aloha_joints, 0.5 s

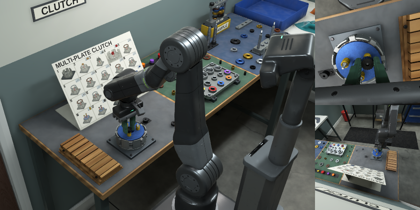R joints -7 19 107 0 54 -167, 423 -23 961, 0 0 -100, 11 99 0, 23. Torso joints 434. Base. Camera -395 713 1945, 53 -58 -62, -73 -69 2
[-0.118, 0.338, 1.861, -0.005, 0.943, -2.908, 0.21, 0.434, 0.000, 0.000, 0.000]

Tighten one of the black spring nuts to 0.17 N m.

[-0.116, 0.336, 1.864, 0.003, 0.938, -2.254, 0.00, 0.434, 0.000, 0.000, 0.000]
